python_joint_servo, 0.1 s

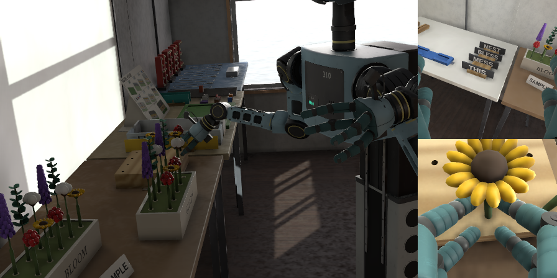R joints -24 24 54 98 45 -52 75, 337 -676 93, 64 -40 -66, -53 -85 1, 15, tips 19 -16 131, 19 15 131, -19 15 131, -19 -15 131. L joints -12 30 70 141 -98 80 -92, 375 428 437, 96 -14 -23, -11 -99 13, 112, tips 19 66 131, 19 -66 131, -19 -66 131, -19 66 131. Torso joints 770. Base. Camera 900 1300 752, -31 -90 -29, -94 35 -8
right.servo_j([-0.418, 0.412, 0.942, 1.702, 0.783, -0.902, 1.303])
right.gripper.move(0.015)
right.move_thumb(0.019, -0.016, 0.131)
right.move_index(0.019, 0.015, 0.131)
right.move_middle(-0.019, 0.015, 0.131)
right.move_ring(-0.019, -0.015, 0.131)
left.servo_j([-0.208, 0.526, 1.230, 2.470, -1.703, 1.405, -1.613])
left.gripper.move(0.112)
left.move_thumb(0.019, 0.066, 0.131)
left.move_index(0.019, -0.066, 0.131)
left.move_middle(-0.019, -0.066, 0.131)
left.move_ring(-0.019, 0.066, 0.131)
torso.move(0.770)
base.move(0.000, 0.000, 0.000)

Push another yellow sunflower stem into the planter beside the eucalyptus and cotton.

right.servo_j([-0.416, 0.415, 0.941, 1.702, 0.782, -0.904, 1.305])
right.gripper.move(0.005)
right.move_thumb(0.019, -0.010, 0.131)
right.move_index(0.019, 0.010, 0.131)
right.move_middle(-0.019, 0.010, 0.131)
right.move_ring(-0.019, -0.010, 0.131)
